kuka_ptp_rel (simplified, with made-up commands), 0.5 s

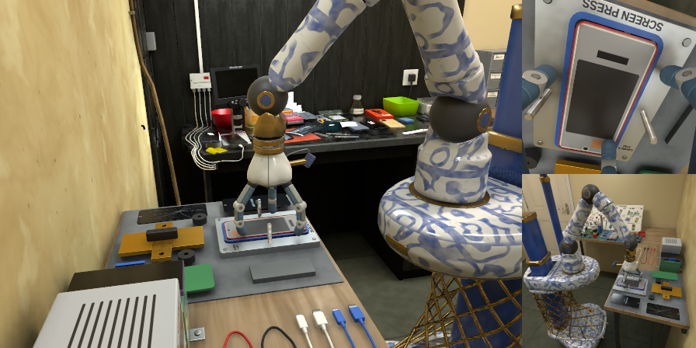R joints -9 25 -27 120 19 39 -92, 439 -94 36, 0 1 -100, 47 88 1, 110, tips 0 -64 147, 54 31 147, -55 31 147. Torso joints 489. Base. Camera 748 570 418, -37 -86 -36, -91 41 -3

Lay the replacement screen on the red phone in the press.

PTP_REL {A1 1.08, A2 -7.00, A3 -2.29, A4 -2.61, A5 -4.95, A6 8.64, A7 -1.02}
GRIP(109.9)
